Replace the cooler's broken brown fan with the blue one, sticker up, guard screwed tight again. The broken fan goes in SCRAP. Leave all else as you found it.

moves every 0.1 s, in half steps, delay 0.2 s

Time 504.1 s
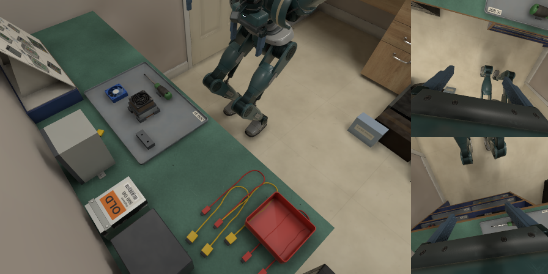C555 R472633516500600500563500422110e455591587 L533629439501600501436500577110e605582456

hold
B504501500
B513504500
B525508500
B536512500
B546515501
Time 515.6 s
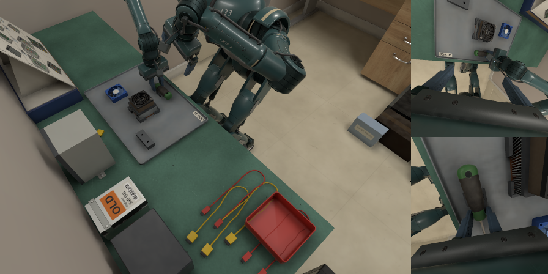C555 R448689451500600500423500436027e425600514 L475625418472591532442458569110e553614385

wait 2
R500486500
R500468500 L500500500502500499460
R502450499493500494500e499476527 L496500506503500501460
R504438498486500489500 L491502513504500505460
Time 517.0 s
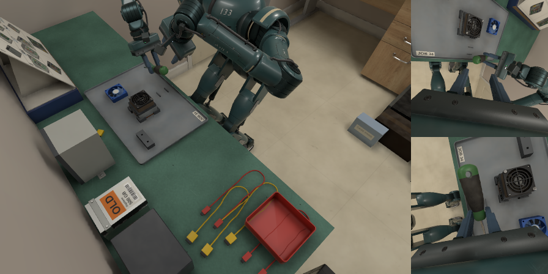C555 R449665449527591468423500436027e415602540 L469626425465583542446445564048e552618384

R503464496478500482500 L483502519510500506500
R504478498486498489500 L487502515507500506500
R502488499
R500496500499500498500e503494501 L499500503
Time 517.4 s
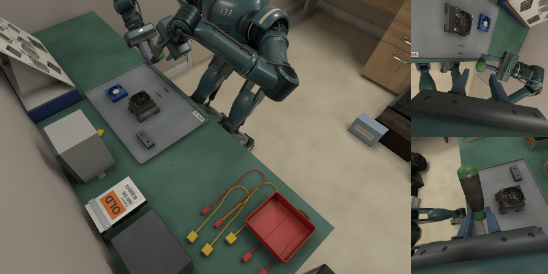C555 R451653448543573448423500436027e412609550 L464627431459576550451436559046e550621384

R500500500 L500500500
hold
hold
hold
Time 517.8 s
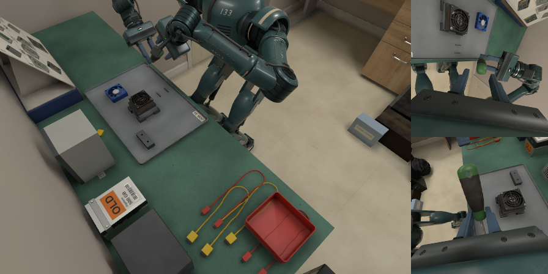C555 R451652448545571446423500436027e412609551 L463627432458575551452434558046e550622384

hold
R502500499
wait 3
L495508509
L489516519501500502500
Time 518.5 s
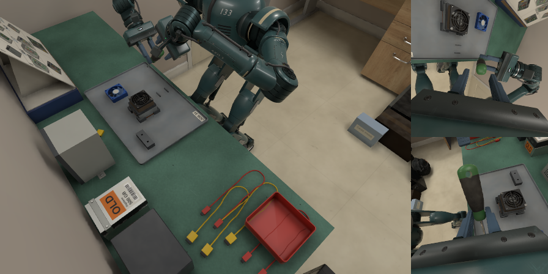C555 R451652447545571446423500436027e412609550 L463627432458575551452434558046e550622384

L481528529e489504501
L474538534e485506501
L472544535e479510501
L472548535
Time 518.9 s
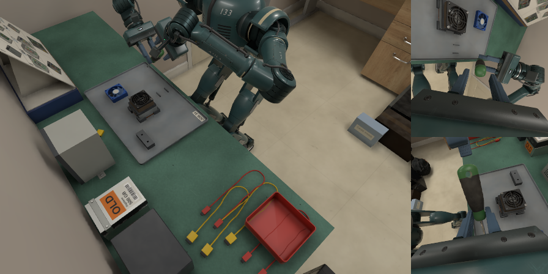C555 R451652447545571446423500436027e412609550 L462630435458575551452434557046e548622384

L476542529
R501500502 L481536525
L484528518
R500500500 L487520515
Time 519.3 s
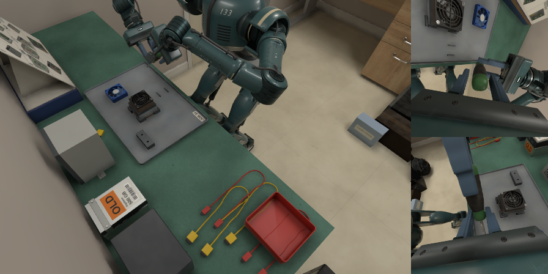C555 R451652447545571446423500436027e412609550 L455640443458575551452434557046e543625384

L494510507
L499504503
L500500500
hold
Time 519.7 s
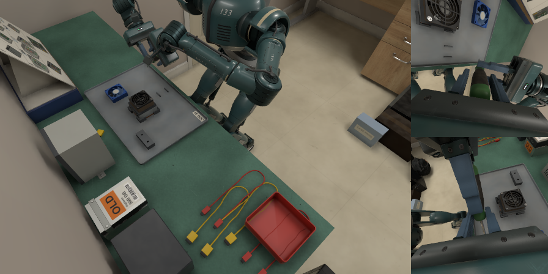C555 R451652448545571446423500436027e412609551 L453645446458575551452433557046e540627385

L500500500500500500460
L500500500500500500460
L500500500500500500460
L500500500500500500467
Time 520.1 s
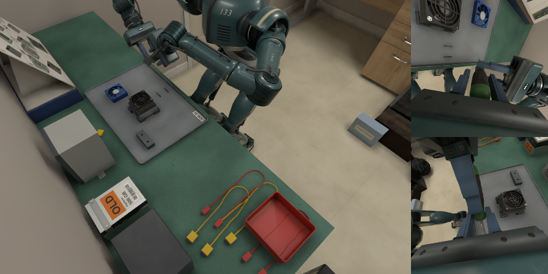C555 R451652448545571446423500436027e412609551 L453645447458575551452433557038e540627385

hold
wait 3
R500500500500500500521
hold
hold
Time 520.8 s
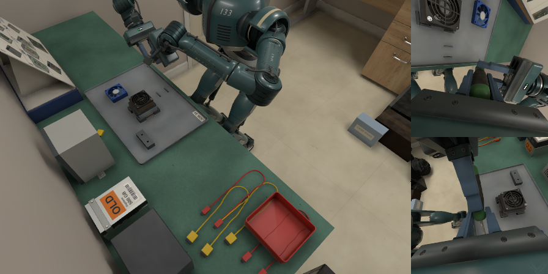C555 R451652448545571446423500436027e412609551 L453645447458575551452433557029e540627385

hold
L500498500
hold
R497496504
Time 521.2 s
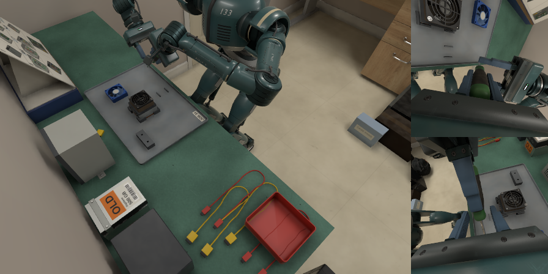C555 R451652448545571446423500436048e412609551 L453645446458575551452434557029e540627385

R492488511
R483472519
R475458532
R468448540 L499498498
R466446540 L499496494496500497500
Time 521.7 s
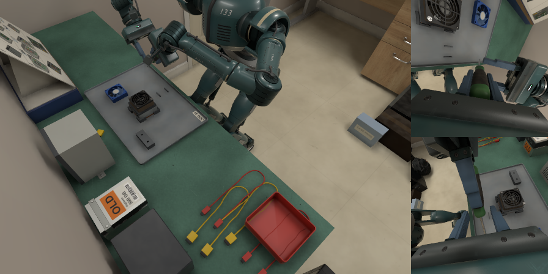C555 R450650449545571446423500436048e412609553 L453645446458575551452433557029e540627385

R472454533 L497490484481516502500
R481468525 L495484476461548516500
R489482514 L493480468449570522500e465474515
L494480463444578522500e462468518
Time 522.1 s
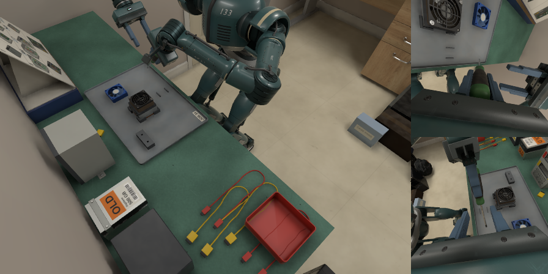C555 R443639457545571446423500436048e413609562 L453644445459576550453435560029e538625385

L493478461444584518500e461468521
L492478460447588514500
L493480461452588510500
L493482461454590506500
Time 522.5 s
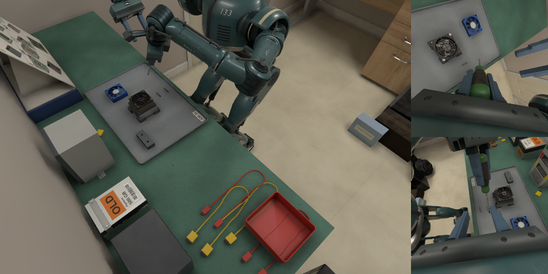C555 R441636460545571446423500436048e413609563 L451639437471589535512467594029e530619389

L492482460457594503500
L492484460462594498500e470458530
L494486461466596494500e482440533
L494486465472596493500e490438534
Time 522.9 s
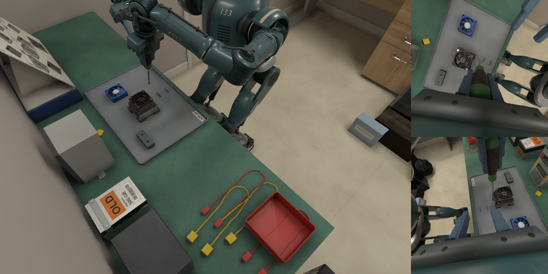C555 R441636460545571446423500436048e413609563 L449635428485597518572498570029e521614395

L495488471478596495500e492450530
L497492479485598496500e494470520
L499496489492596497500e497482512
L498498496496596500500e501490506
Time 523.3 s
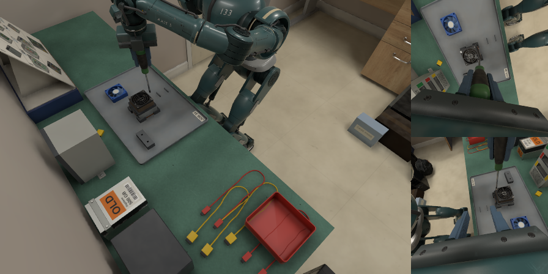C555 R441636460545571446423500436048e413609563 L448632421498600503600502504029e518602402

L498500501498596501500
L500502500498598501500
L500500500500576500500e498508496
L500498500500536500500
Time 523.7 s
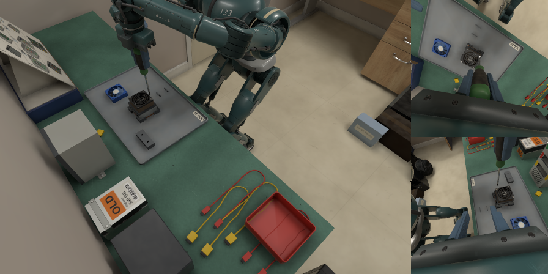C555 R441636460545571446423500436048e413609563 L447632419500600499577500437029e517600404

hold
hold
hold
L504514503
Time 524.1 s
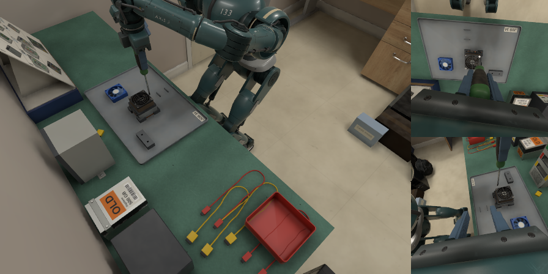C555 R441636460545571446423500436048e413609563 L447632419499600499551500414029e517602403

L504526505
L504526503
L503516501
L500510500
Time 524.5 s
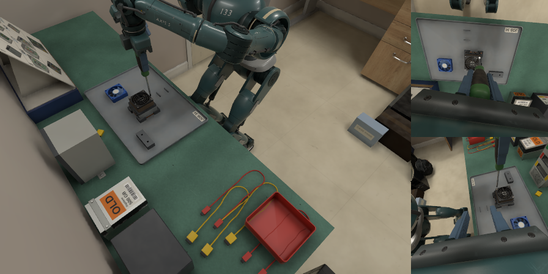C555 R441636460545571446423500436048e413609563 L448634420499600499551500414029e518603402

L500510500
L500512500
L500512500502494499500
L500510500502462499500e503494501
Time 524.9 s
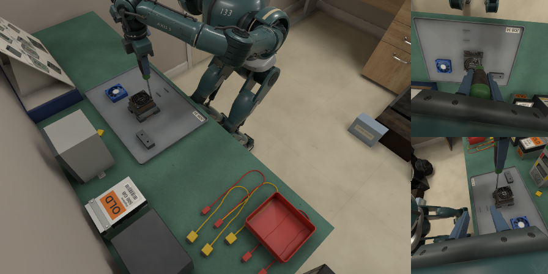C555 R441636460545571446423500436048e413609563 L448638420499600499551500414029e518604401

L500510500502434499500
L500510500501448497500
hold
L499510498501496497500
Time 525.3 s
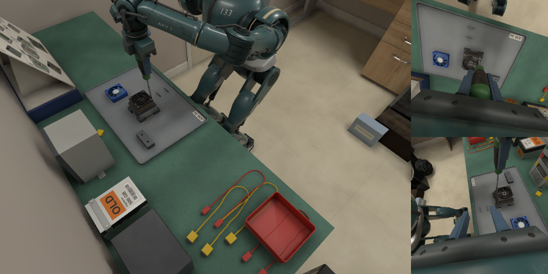C555 R441636460545571446423500436048e413609563 L448638420498600499571500429029e519603401

hold
L502510499502496499500
L500508500502486499500
L500506500501470497500
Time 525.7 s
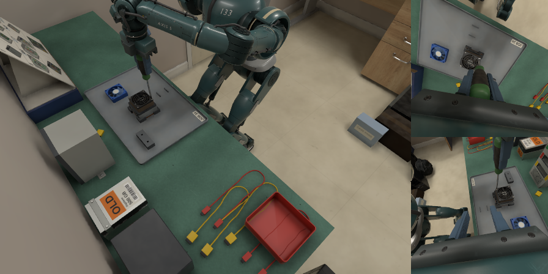C555 R441636460545571446423500436048e413609563 L448638420499600499577500436029e519603401

L500506500501436497500e500490504
L500506500502400499500
L502506499502384499500e503486505
L502506499501382497500
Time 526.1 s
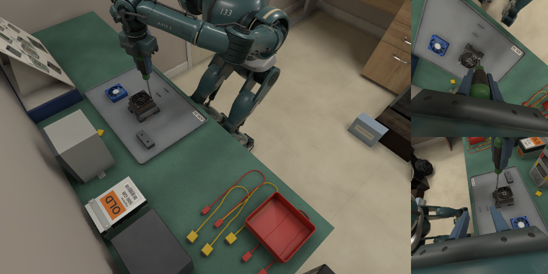C555 R441636460545571446423500436048e413609563 L448638420499600499587500451029e519602401

L502506499503382496500e504482509
L503506501503380496500
L503506501503380496500
L503506501503382496500e501482511
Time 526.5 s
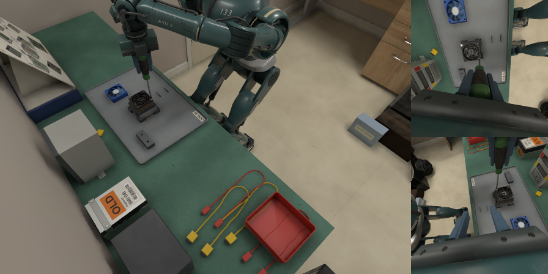C555 R441636460545571446423500436048e413609563 L448638420499600499590501543029e520598403

L503506501503382496500
L502504504503380496500e501478515
L502504504503380496500
L502504504503388496500e501482515
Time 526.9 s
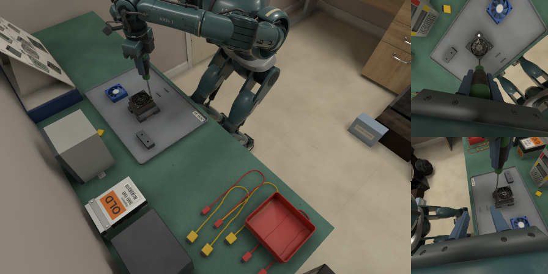C555 R441636460545571446423500436048e413609563 L448638420499600499523501597029e521595404

L502504504504430498500
L501504502504474498500
hold
hold
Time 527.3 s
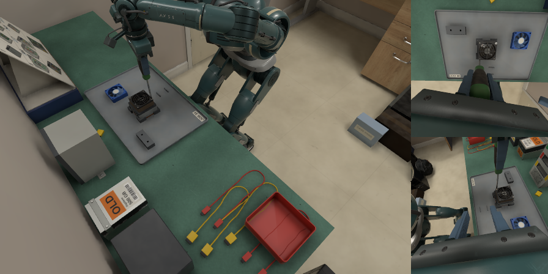C555 R441636460545571446423500436048e413609563 L448638420499600499451501587029e522591407

L501504502504470498500
L503506501504438498500e502488508
L501504502504412498500
L501504502504392498500
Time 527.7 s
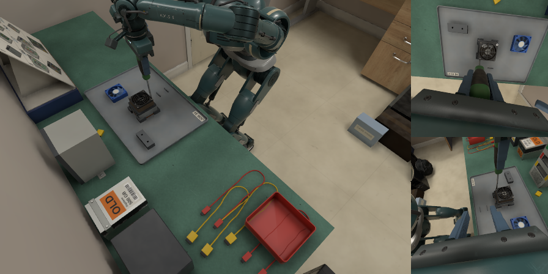C555 R441636460545571446423500436048e413609563 L448638420499600499442500581029e522590407

L499504503504384498500e501480520
L499504503504380498500
L499504503504380498500e500490509
L498504501504388500500e500504496
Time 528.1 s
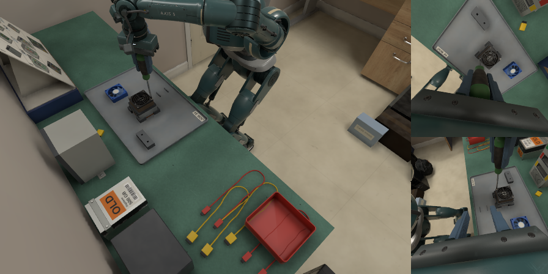C555 R441636460545571446423500436048e413609563 L448638420499600500402500519029e523586411

L500504500503432501500
L499504503503476501500
hold
hold
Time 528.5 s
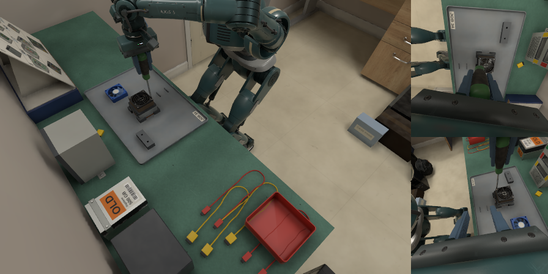C555 R441636460545571446423500436048e413609563 L448638420500600500414500448029e523585412

L501496502
L501490502502508499500
L501490502502548499500
L500496500500594500500
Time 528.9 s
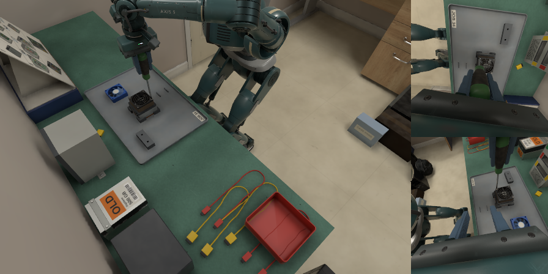C555 R441636460545571446423500436048e413609563 L448638420500600500415500447029e523585412

L499500498498614501500
L500500500498616501500e495520485
L501500502499616498500
L500500500499618498500
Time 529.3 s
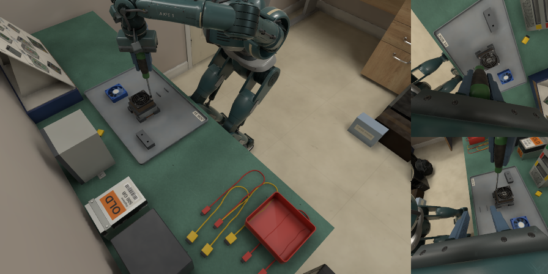C555 R441636460545571446423500436048e413609563 L448637420500600501401500513029e522589408

L499500498498618501500e495518489
L500500500498618501500
L503498501498618501500
L500500500500618500500e496516491
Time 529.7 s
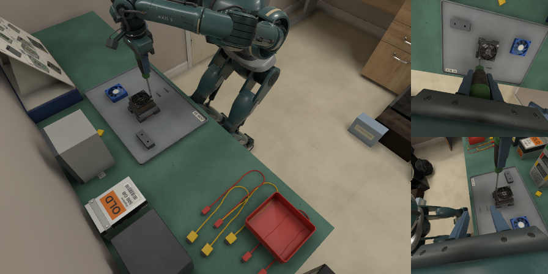C555 R441636460545571446423500436048e413609563 L448637420500600500448500585029e521594406

L499500498499618498500
L500500500497618499500
L500500500498618501500e497516493
L500500500500618500500
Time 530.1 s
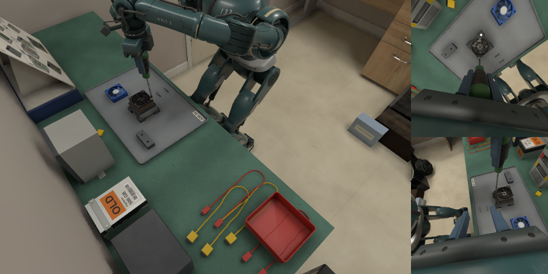C555 R441636460545571446423500436048e413609563 L448636420501600500534500594029e519598404

L500500500500618500500e496514495
L498502501500618500500
L500500500498618501500e496512495
L500500500498620501500
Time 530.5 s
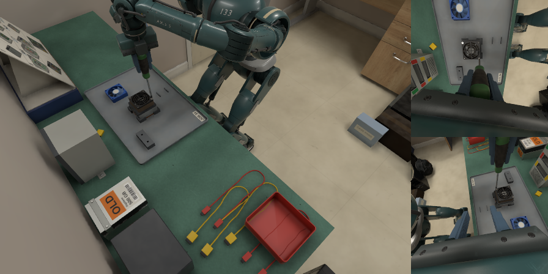C555 R441636460545571446423500436048e413609563 L448637420500600500594500533029e518601402

L500498500498620501500e498510496
L500500500500614500500e503494501
L500500500500594500500
L500504500498572501500
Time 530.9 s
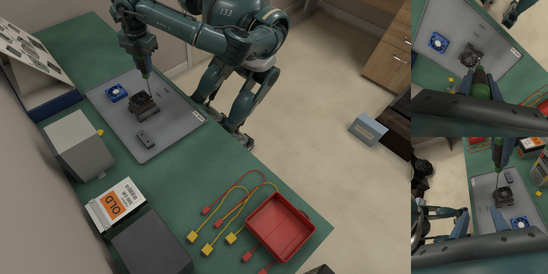C555 R441636460545571446423500436048e413609563 L448637420500600499585500447029e517604401

L500510500500540500500
L500512500500506500500
L500508500502464499500e505492502
L500506500502432499500
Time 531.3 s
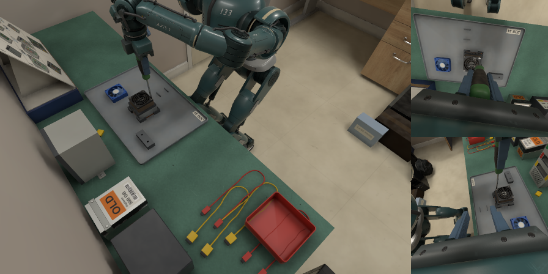C555 R441636460545571446423500436048e413609563 L448638420499600499554500416029e518605401

L500506500502448499500
hold
hold
hold
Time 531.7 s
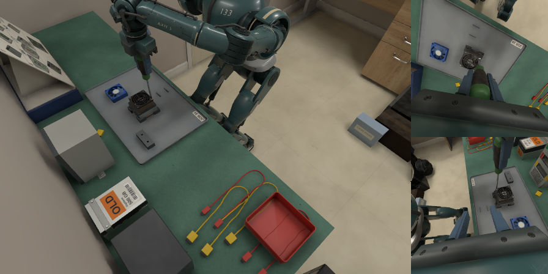C555 R441636460545571446423500436048e413609563 L448638420499600499578500438029e518603401

L500506500501456497500
L500506500502412499500e502490504
L500504500502392499500
L500504500502386499500e503484507
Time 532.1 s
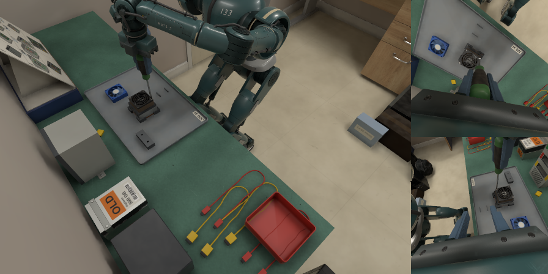C555 R441636460545571446423500436048e413609563 L448638420499600499590500457029e518603401

L500506500501380497500
L501506502501380497500e502484508
L501506502502380499500
L503506501502378499500e504480509
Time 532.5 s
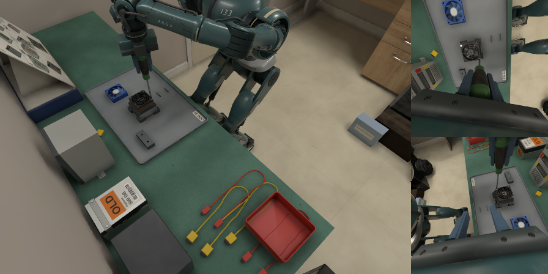C555 R441636460545571446423500436048e413609563 L448638420500600499592501540029e519600403

L500506500504378498500
L500506500504380498500e502482510
L501506502504382498500
L501506502504380498500e503480512
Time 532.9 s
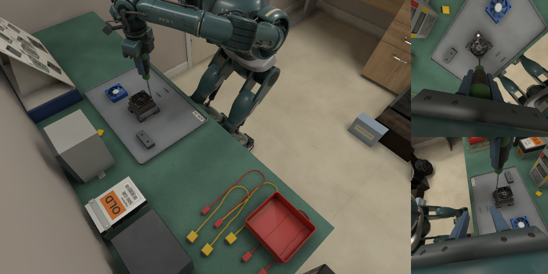C555 R441636460545571446423500436048e413609563 L448638420500600499526501597029e521596404

L501506502504380498500
L501506502504380498500e502480514
L501506502504380498500
L501506502504380498500e501480517
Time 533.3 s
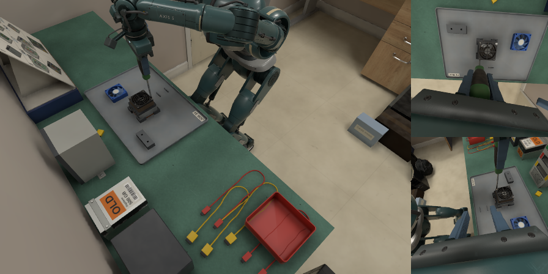C555 R441636460545571446423500436048e413609563 L448638420499600500441500581029e522591407

L501506502504380498500
L501506502504382498500e502480519
L501506502504382498500e501490511
L499504503504388498500
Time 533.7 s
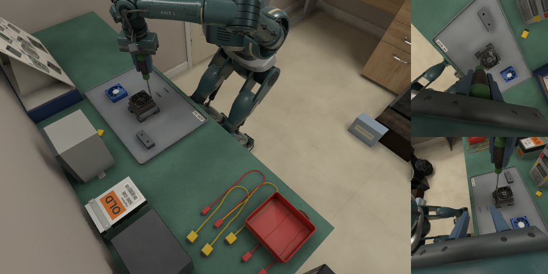C555 R441636460545571446423500436048e413609563 L448638420499600500400499505029e523586410

L500496500502428499500
L501490502502480499500
L501490502502544499500
L500496500500594500500e497518484
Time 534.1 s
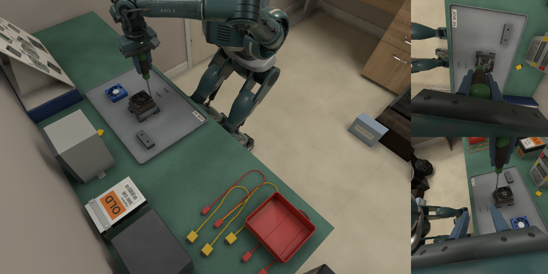C555 R441636460545571446423500436048e413609563 L448637420500600500417500445029e523584413

L499500498498614501500
L500500500498618501500e496520482
L500500500498616501500
L500500500498618501500e496514491
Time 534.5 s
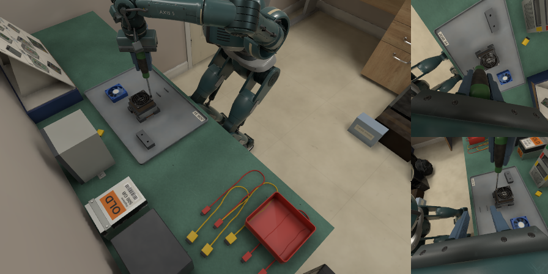C555 R441636460545571446423500436048e413609563 L448637420500600501400500509029e522587410

L502500499499616498500
L500498500499618498500e494516492
L500500500498618501500
L500500500498616501500e496516491
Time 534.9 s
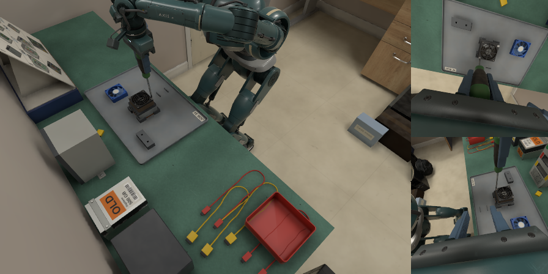C555 R441636460545571446423500436048e413609563 L448636420501600501445500584029e522591407

L500500500497618499500
L498498501500620500500e494518492
L500500500500620500500
L501500497498618501500e496516491
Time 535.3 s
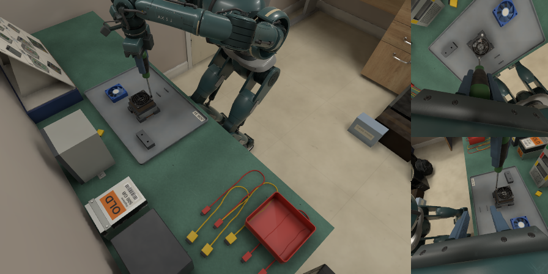C555 R441636460545571446423500436048e413609563 L448636420501600500531500595029e520595405

L500500500498618501500
L498498501500616500500e497514495
L500500500497620499500
L500500500498620501500
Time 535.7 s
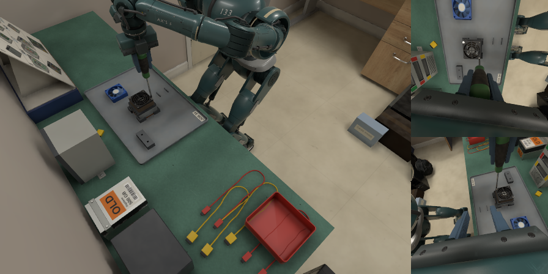C555 R441636460545571446423500436048e413609563 L448636420500600500593500536029e519599403

L500500500500618500500e496514495
L500500500500614500500
L498502501498596501500
L500504500498572501500
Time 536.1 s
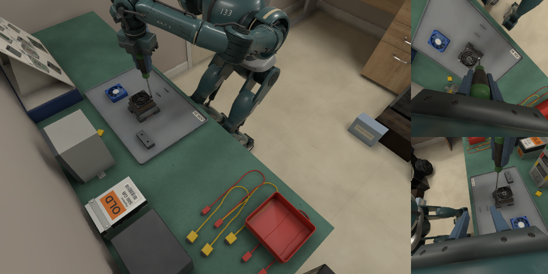C555 R441636460545571446423500436048e413609563 L448636420500600500587500450029e518603402

L500508500500538500500e501504497
L500512500500506500500
L500508500500464500500
L500506500502432499500
